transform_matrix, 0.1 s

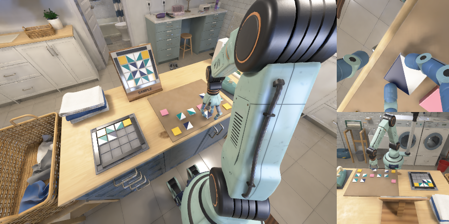R 273 -237 57, -26 -2 -97, 97 5 -26, 47, tips 0 -41 147, 24 11 149, -25 11 149. Base. Camera 41 174 602, 53 -29 -79, -48 -88 0
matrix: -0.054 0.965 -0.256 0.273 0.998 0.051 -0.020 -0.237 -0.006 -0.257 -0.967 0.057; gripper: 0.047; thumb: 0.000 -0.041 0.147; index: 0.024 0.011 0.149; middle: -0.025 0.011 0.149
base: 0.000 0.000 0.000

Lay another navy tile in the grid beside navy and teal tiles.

matrix: -0.046 0.966 -0.256 0.289 0.999 0.043 -0.017 -0.185 -0.006 -0.257 -0.967 0.069; gripper: 0.033; index: 0.011 0.008 0.145; middle: -0.012 0.009 0.145
